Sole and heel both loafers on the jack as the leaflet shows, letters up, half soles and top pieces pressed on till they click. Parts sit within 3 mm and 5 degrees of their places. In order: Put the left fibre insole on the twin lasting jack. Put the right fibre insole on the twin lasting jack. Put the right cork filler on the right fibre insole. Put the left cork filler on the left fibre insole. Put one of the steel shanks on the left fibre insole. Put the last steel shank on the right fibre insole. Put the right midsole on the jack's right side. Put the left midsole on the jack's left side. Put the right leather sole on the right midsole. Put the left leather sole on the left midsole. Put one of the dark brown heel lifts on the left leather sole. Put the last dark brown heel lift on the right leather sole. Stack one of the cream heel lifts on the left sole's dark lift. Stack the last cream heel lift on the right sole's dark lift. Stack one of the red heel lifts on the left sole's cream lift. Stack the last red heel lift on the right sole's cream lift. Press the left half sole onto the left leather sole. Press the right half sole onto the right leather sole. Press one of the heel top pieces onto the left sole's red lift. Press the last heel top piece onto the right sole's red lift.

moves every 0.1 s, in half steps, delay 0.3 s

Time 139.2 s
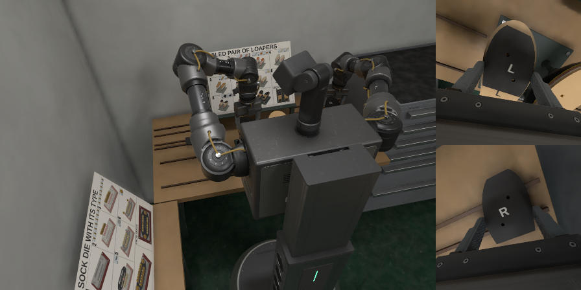C544 R638763584501598518600500495083e645671514 L516727508500600500595500532083e464632487

L500506500
L500514500
L500522500
L500528500e505512505
L500526500500500500500
hold
L500516500
L500510500
L500500500
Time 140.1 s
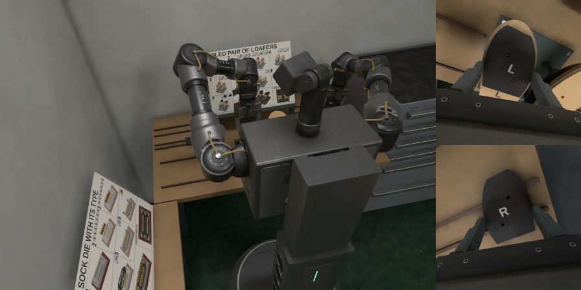C544 R638763584501598518600500495083e645672514 L516728508500600500595500532083e464632487

L500494500
L500492502
hold
hold
R500480498 L500496500500500500513
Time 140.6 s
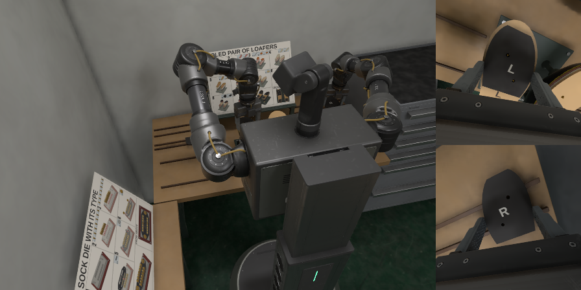C544 R638763584501598518600500495083e645672514 L516727508500600500595500532083e464631487

R494462493 L500498500
R473446479
R450444460
R430444444500498500500 L500502500
R420448436 L500498500
R415452431e512456489 L494484501
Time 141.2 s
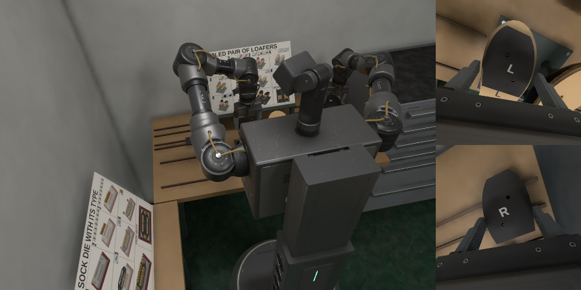C544 R636757582501598518600500495083e648667513 L516727509500600500595500532096e464631487

R415452431e503460493 L482470504500500500468
R415450431e493464497 L451470511500502500500
R413450429498498500500e484468501 L420480520500506500500
R411452431e470458504 L397492527500506500500
R411452431e462446504 L392502530500506500500
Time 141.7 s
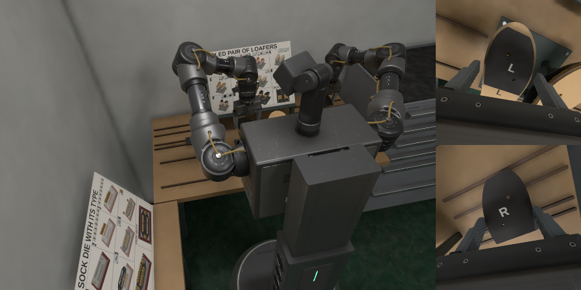C544 R617744567501598519600500496083e653656510 L515725509500600500595500532096e463629486

R413452431e451436502 L392514530500506500500
R415454431e447436501 L394528529500508500500
R413456429e441446503 L397544527500508502500
R411458429498498500500e437452502 L403556525500508502500
R411468429e426448498 L409564524500506500500e454552496
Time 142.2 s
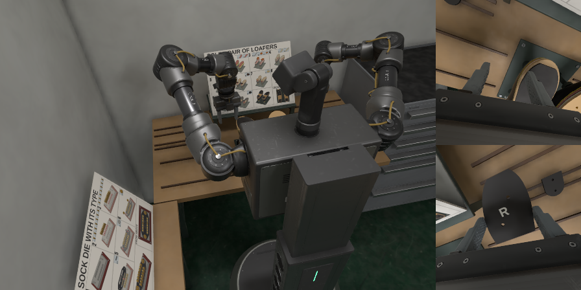C544 R596732550501598518600500497083e646645510 L492723515501600500596500527064e447629480

R410476428e420452497 L411566526502506500500e450562495
R408488424e412468501 L411570524502506502500e454564496
R408498426500498500500e411484503 L413570523502506502500e460570496
R410506428 L417566522500506500500e469564497
R420508434 L425560521500506500500e474558495
